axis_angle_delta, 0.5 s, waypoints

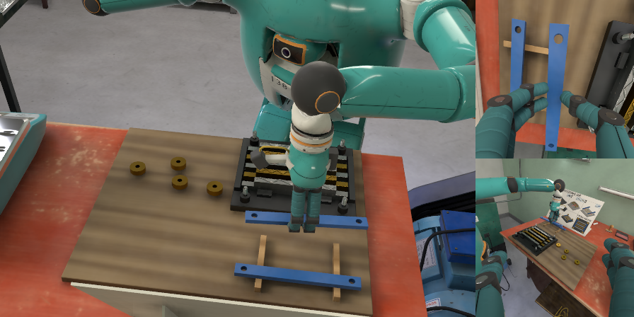R 247 -266 317, 63 71 -32, 78 -58 23, 126, tips 0 -75 146, 12 74 147, -12 74 147. L 596 139 87, 1 0 -100, -93 -38 0, 14, tips 0 15 144, 12 -15 146, -12 -16 146. Base. Camera 1238 272 725, -73 -27 -63, -38 93 3

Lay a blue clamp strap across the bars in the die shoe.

right position: 0.0 0.0 0.0
left position: -7.3 1.4 0.2; rotation: 0.00 0.02 1.00 34.7; gripper: 0.0; thumb: 0.0 -2.2 -1.1; index: 0.0 1.9 -0.8; middle: 0.0 1.8 -0.8
base: 0.0 0.0 0.0
